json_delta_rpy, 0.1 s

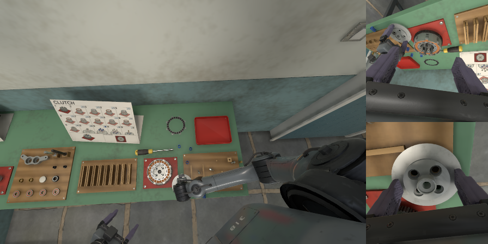R 209 -36 789, 10 -7 -99, -83 55 -12, 91. L 251 228 1010, 18 -52 -83, 94 35 -2, 94. Base. Head -39 69. Camera 203 -36 1774, 28 -23 -93, -64 -77 0

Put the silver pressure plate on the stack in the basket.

{"right": {"grip": 0.55}}
